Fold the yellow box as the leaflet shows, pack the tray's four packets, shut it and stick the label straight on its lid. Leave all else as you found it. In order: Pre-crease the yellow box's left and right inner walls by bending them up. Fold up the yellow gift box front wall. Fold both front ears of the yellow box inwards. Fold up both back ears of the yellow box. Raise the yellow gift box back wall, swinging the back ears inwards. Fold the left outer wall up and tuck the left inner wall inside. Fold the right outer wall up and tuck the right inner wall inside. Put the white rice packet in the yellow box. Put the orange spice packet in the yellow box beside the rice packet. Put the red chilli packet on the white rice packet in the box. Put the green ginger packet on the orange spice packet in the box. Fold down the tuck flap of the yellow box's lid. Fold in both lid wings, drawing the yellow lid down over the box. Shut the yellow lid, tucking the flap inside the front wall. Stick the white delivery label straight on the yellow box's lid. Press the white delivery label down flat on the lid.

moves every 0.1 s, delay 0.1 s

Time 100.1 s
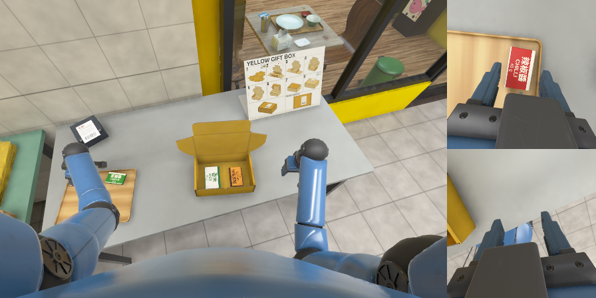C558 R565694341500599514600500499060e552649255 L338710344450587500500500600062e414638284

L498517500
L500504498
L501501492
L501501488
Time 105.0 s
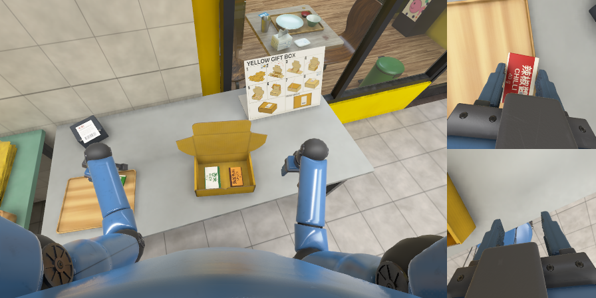C558 R565694341500599514600500499060e552649255 L369698342451587510520500598049e433647266

L553497503500518500500
L553497503500518500500
L553497503500518500500
L552497503500518499500
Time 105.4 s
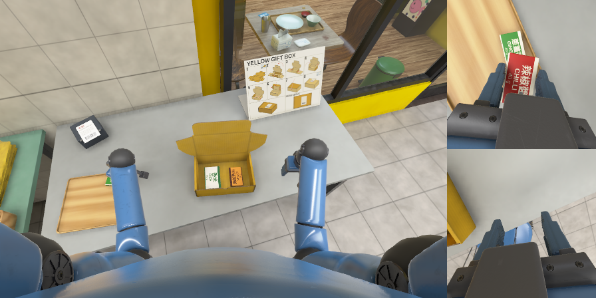C558 R565694341500599514600500499060e552649255 L396697344456586524549500587049e441650252

L552497503500518499500
L553497503500518500500
L552497503500518500500
L552497503500519499500
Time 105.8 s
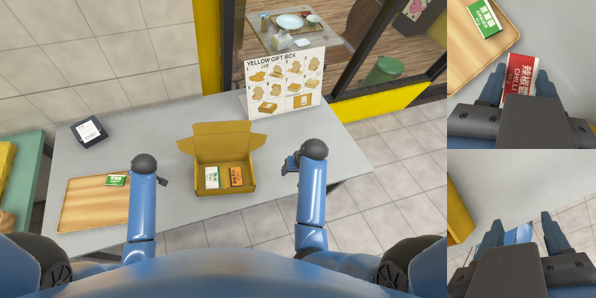C558 R565694341500599514600500499060e552649255 L416695345463586534568500573049e443650246

L553497503500519499500
L553497504500518500500
L553497504500518500500
L553497504500518499500
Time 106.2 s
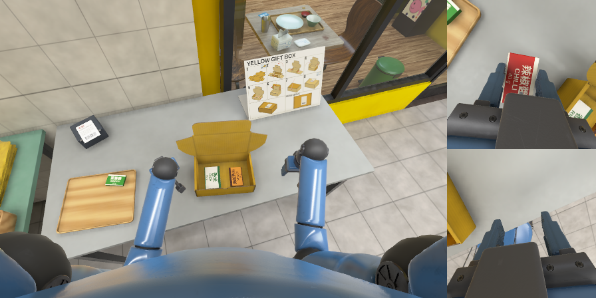C558 R565694341500599514600500499060e552649255 L439694346474586543586501551049e442650242

L553497503500518499500
L553497503500518499500
L553496504500519499500
L553496504500519500500
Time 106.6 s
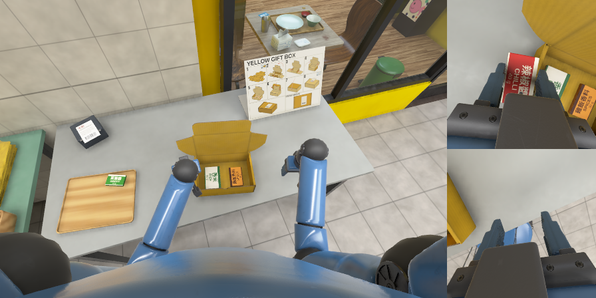C558 R565694341500599514600500499060e552649255 L463693347487587548597500526049e441650244

L553497504500518500500
L549497503500517499500
L530497502500511499500
L510499501
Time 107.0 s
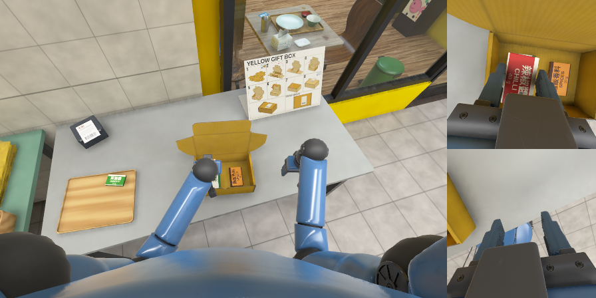C558 R565694341500599514600500499060e552649255 L484691348500587550600500500049e444650250

hold
hold
hold
hold
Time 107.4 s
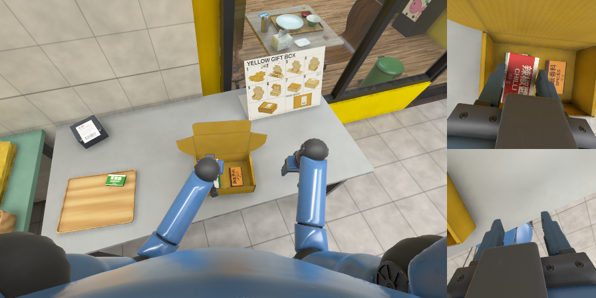C558 R565694341500599514600500499060e552649255 L485691349500587550600500499049e445650251

B502496505
B508486517
B514477530
B515475533
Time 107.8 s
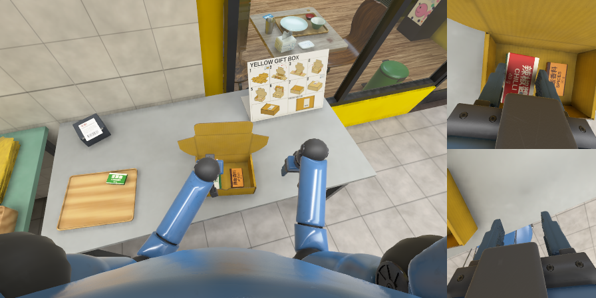C558 R566694341501599514600500499060e553649255 L486691349501586550600499499049e445650252

B510482522
hold
hold
hold
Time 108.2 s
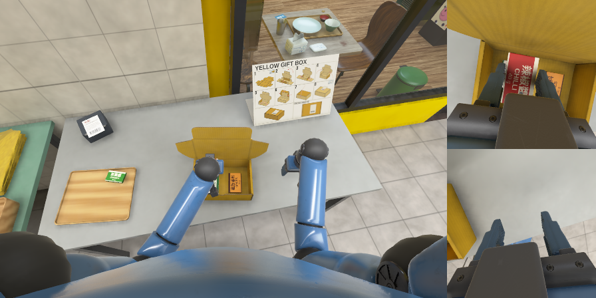C559 R564695340499599513600501499060e549649253 L484692348500587550600501499049e442650249

L495498496
hold
hold
hold
